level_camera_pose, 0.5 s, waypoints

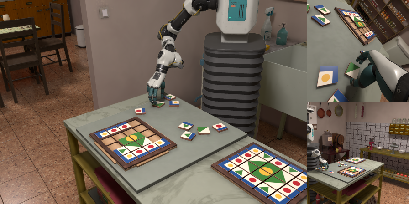R 2 698 1437, 0 100 0, -56 0 -83, 60, tips 15 9 124, 24 84 125, 6 84 125, -10 40 66, -22 39 59. Base. Camera 751, -1 45 90, 100 3 0
R501674609500600500444500417060t500500500i500500500m500500500r500500500l500500500 B500500500

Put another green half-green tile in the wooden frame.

R500675609500600500444500417060i500501500
